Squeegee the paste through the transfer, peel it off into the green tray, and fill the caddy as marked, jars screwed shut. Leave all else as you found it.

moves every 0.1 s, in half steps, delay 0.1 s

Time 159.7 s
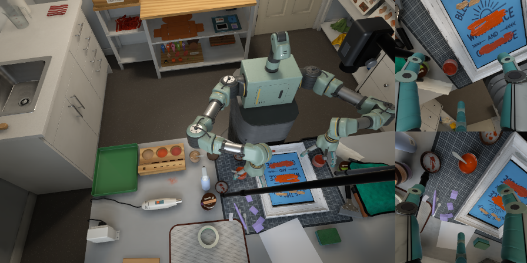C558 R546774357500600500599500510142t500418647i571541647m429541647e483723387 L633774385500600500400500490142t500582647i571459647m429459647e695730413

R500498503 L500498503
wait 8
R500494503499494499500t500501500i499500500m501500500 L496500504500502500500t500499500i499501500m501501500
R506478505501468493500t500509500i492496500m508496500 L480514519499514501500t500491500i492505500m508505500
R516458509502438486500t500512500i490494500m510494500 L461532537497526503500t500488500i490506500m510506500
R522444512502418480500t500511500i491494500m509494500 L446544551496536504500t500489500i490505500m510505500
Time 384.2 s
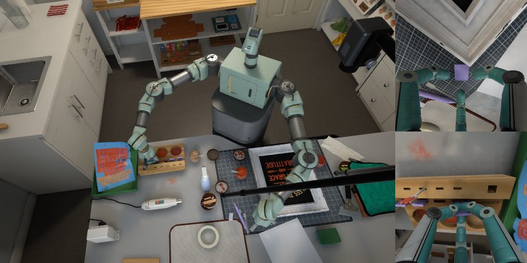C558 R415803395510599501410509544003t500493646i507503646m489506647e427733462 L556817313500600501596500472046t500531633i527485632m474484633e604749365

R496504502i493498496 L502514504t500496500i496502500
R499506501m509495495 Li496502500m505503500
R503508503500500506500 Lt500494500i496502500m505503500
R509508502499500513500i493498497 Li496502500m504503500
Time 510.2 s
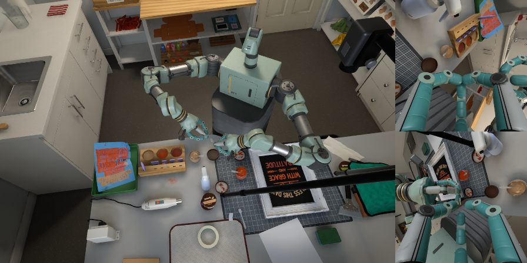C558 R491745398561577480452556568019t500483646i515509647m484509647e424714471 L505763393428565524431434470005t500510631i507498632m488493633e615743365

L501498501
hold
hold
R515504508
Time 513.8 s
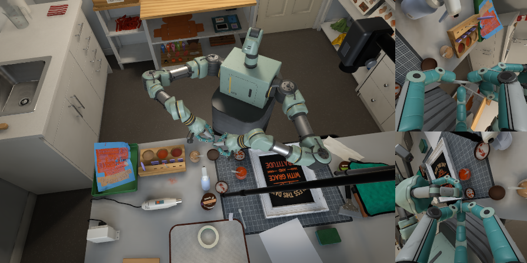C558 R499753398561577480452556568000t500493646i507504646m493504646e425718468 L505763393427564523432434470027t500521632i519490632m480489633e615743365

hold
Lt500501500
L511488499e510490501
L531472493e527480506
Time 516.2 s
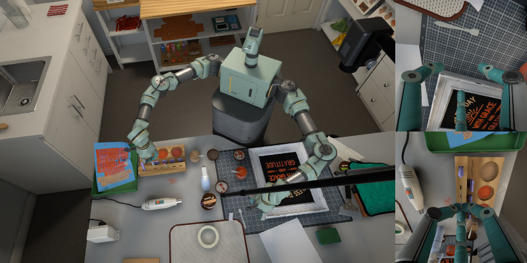C558 R419777384500600501542500591000t500493646i507504646m493504646e437713453 L556804325495600503420494559074t500545647i539478646m461478647e618735366

L436528428494510492500
R502500504 L455516454
L478504480
hold
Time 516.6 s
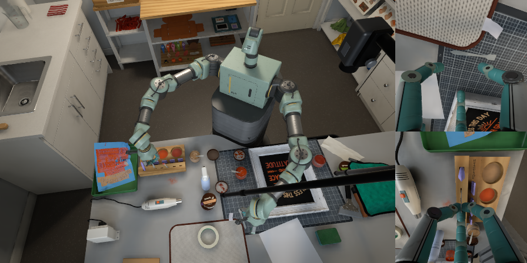C558 R419781383500600500541500591000t500493646i507504646m493504646e436716453 L546809312500600501423500564074t500545647i539478646m461478647e595738363

hold
L499498504
hold
hold
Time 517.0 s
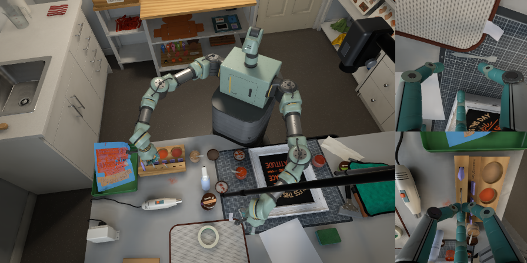C558 R419781384500600500541500591000t500493646i507504646m493504646e436716453 L546809312500600500423500564074t500545647i539478646m461478647e594738363

hold
hold
hold
hold
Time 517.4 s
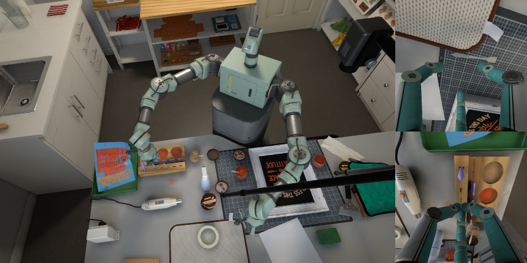C558 R419781384500600500541500591000t500493646i507504646m493504646e436716453 L545810312500600500423500564074t500545647i539478646m461478647e594738363

R506502503 L491510492
R510506501t500508496i491494495m509494494 L484524482
R510506501t500507497i492495496m509495495 L484532482
Rm508495495 L490526491
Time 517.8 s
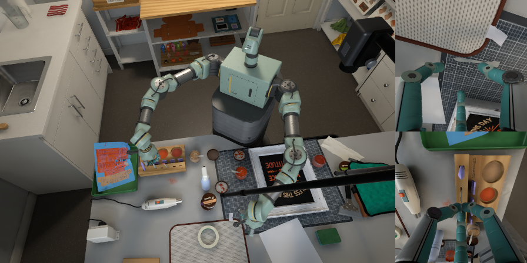C558 R420782383500600500541500591000t500493646i507504646m493504646e436717453 L544812310500600500423500564074t500545647i539478646m461478647e590740364

Rt500506497i493495496 L499518499
Rm507496496 L500510503
L504504504
L507500504
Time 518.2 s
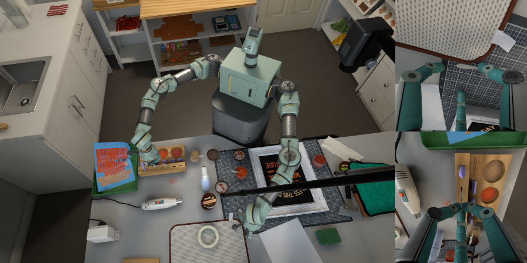C558 R421782383500600500541500591000t500493647i507504647m493504646e436717453 L543816308500600500423500564074t500545647i539478646m461478647e585743364

Ri493496496 L514500499
L524500495
R503498503 L531500493
L531500493m499498500
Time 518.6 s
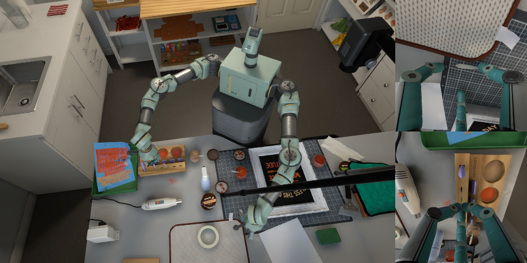C558 R420782383500600500541500591000t500493647i507504647m493504646e436717453 L545816307500600500423500564073t500545647i539478646m462479646e586743364

L529500494
L527498494t500496495i496502496m504501495
L521492498t500491491i490506487m511505486
L511484502500502500500t500488488i489506487m510506487
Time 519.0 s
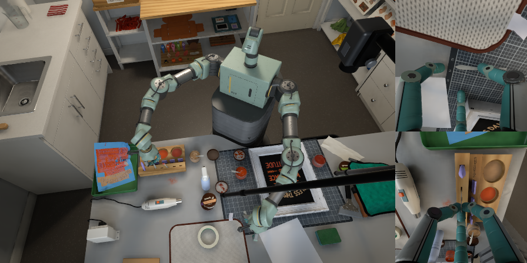C558 R421782383500600500541500591000t500493647i507504647m493504646e436717453 L550816306500600500423500564067t500542644i536479644m465480643e588743364

L501480511500508500500t500488490i490505491m509505492
L495484520500514500500i491505497m509505498
L493486526500520500500t500496498i491505499m511506499
L493488526500520500500t500497500i495503500m505503500
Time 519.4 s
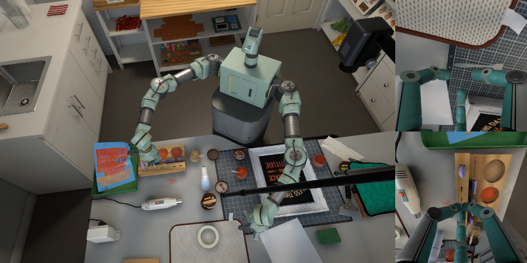C558 R421782383500600500541500591000t500493647i507504647m493504646e436717453 L550814307500600500427500568038t500528633i523486633m478487633e591742364

L493488526500520500500t500495500i496503500m505503500
L494490524500518500500t500494500i496502500
L497492519500514500500t500495500i497502500
Lt500496500
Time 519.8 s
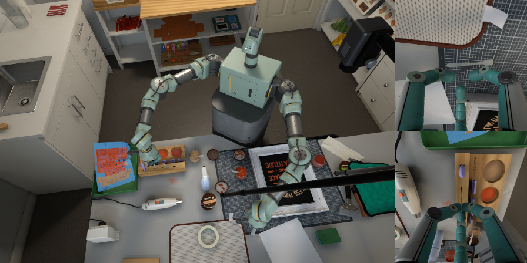C558 R421782383500600500541500591000t500493647i507504647m493504646e436717453 L548812311500600500435500576025t500523633i517490633m484490633e595740363

Lt500500499i499501499m501501499
Lt500498498i496503497m504502497
Lt500500499i499501499m501501499
Lt500497500i497502499m503502499
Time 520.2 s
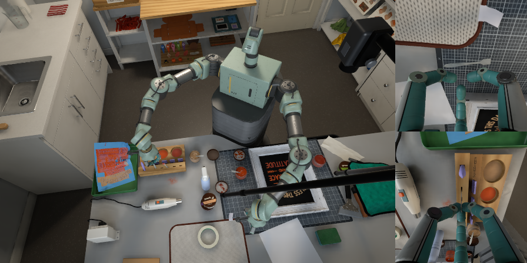C558 R421782383500600500541500591000t500493647i507504647m493504646e436717453 L548812311500600500437500578019t500520631i514492631m486492631e595739363

Lt500497500i497501499m503502499
Lt500499501i502499501m498499501
Li503498502
hold
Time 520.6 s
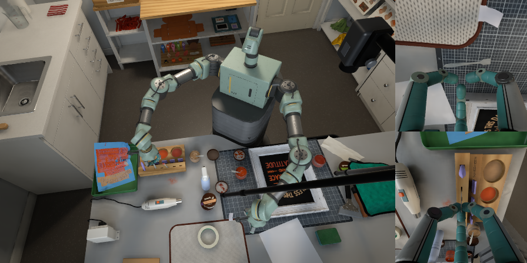C558 R421782383500600500541500591000t500493647i507504647m493504646e436717453 L548812311500600500437500578016t500518632i514492631m487492631e595739363

Lm498499501
R500498506
hold
Ri493495496m506496497
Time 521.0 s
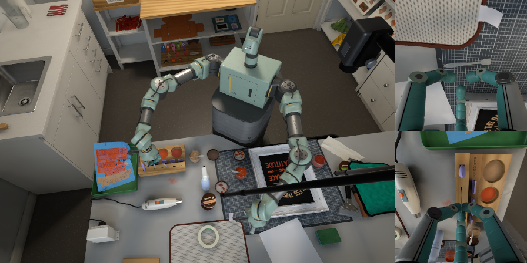C558 R421783383500600500541500591000t500493647i507504647m493504646e436717453 L548812311500600500437500578020t500519632i516491633m484491632e595739363

hold
hold
R502496507
hold
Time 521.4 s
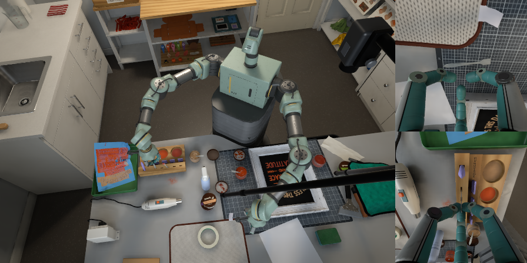C558 R421783383500600500541500591000t500493647i507504647m493504647e436717453 L548812311500600500437500578020t500519632i516491633m484491632e595739363

hold
hold
hold
L489510501500492500500
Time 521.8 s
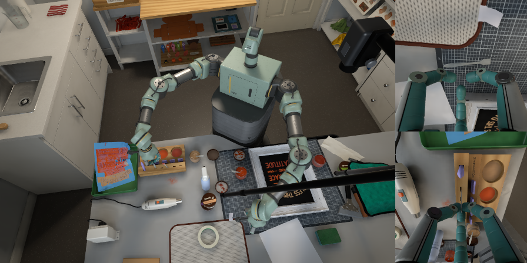C558 R421782384500600500541500591000t500493647i507504647m493504647e435716453 L548812312500600500437500578020t500519632i516491633m484491632e595739363

R502500504 L476524497500486500500
R502504504 L470534497500482500500
R502508504 L477532498499486499500
R502510504 L487524502
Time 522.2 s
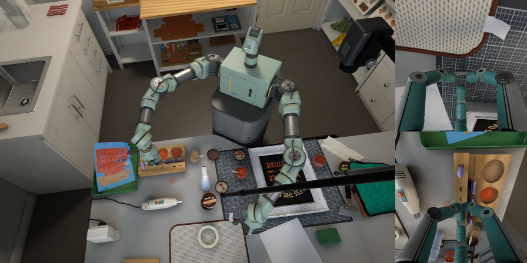C558 R421783384500600500541500591000t500493647i507504647m493504647e435717453 L544817310500600501431500572020t500519632i516491633m484491632e590742364

R502510504 L494516503499496501500
L500506503499498501500
hold
L500500503
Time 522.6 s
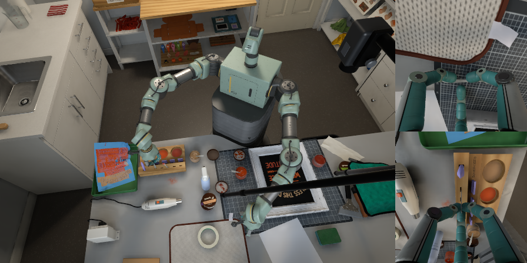C558 R421784384499600500541500591000t500493646i507504647m493504647e435717453 L543820310500600500429500570020t500519632i516491632m484491632e587745364

Lt500496500i496502500m503502500
Lt500495500m504502500
Lt500495500i496502500m504502500
Lt500496500i496502500m504502500
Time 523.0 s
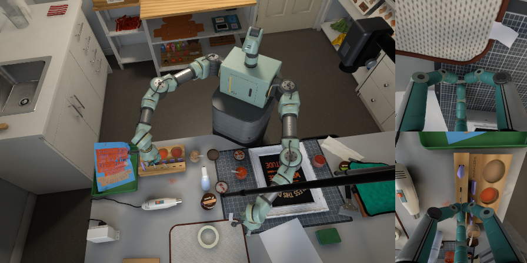C558 R421784384500600500541500591000t500493646i507504647m493504647e435717453 L543820310500600500429500570013t500515632i513493632m487493632e587745364

Lt500496500i496502500m504502500
Lt500501500i496502500m500500501
Li495502500
Li495502500
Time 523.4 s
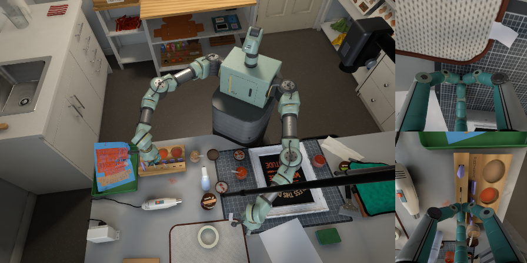C558 R421784384500600500541500591000t500493646i507504647m493504647e435717453 L543820310500600500429500570009t500513632i510495633m488493633e587745364

Li495502499
Li494502499m500500499
Lt500498499i496501497m504502497
Ri494495497m507496496 Lt500496498i495501496m506503496
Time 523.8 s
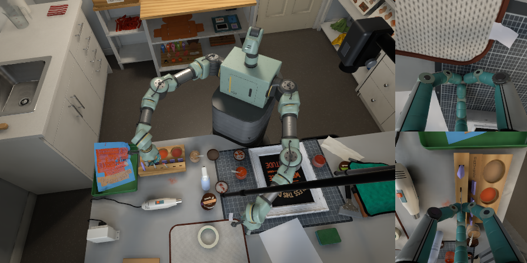C558 R421784384500600500541500591000t500493646i507505647m493504647e435717453 L543820310500600500429500570008t500514632i507497633m487493633e586745364

hold
Lm506503497
hold
hold
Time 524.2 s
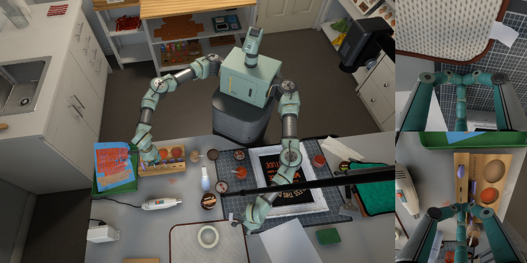C558 R421784384499600500541500591000t500493646i507505647m493505647e435717453 L543820310500600500429500570006t500511631i507499632m487493632e587745364

hold
hold
hold
hold
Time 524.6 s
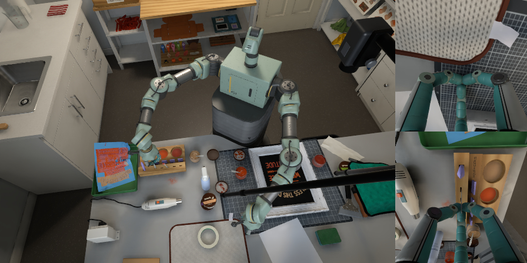C558 R421784384499600500541500591000t500493646i507505647m493505646e435717453 L543820310500600500429500570005t500511631i507499632m487493632e587745364

hold
hold
R502498504
R502490504
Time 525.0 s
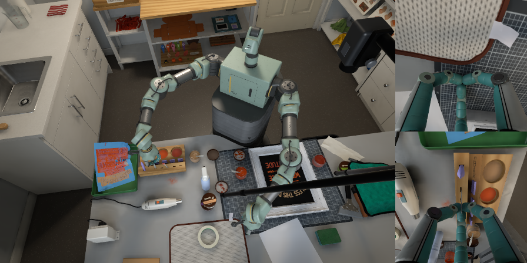C558 R421784384500600500541500591000t500493646i507505647m493505646e435717453 L543820310500600500429500570005t500511631i507499632m488493632e587745364

R502488504
hold
Rt501505497i493494495
hold
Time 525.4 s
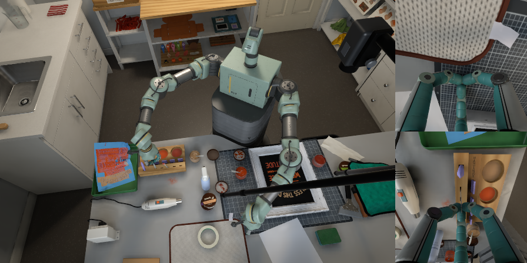C558 R421783384500600500541500591000t500493646i507505647m493504646e435717453 L543820310500600500429500570005t500511631i507499632m487493632e587745364

hold
R500502503
R500506503
R500510503
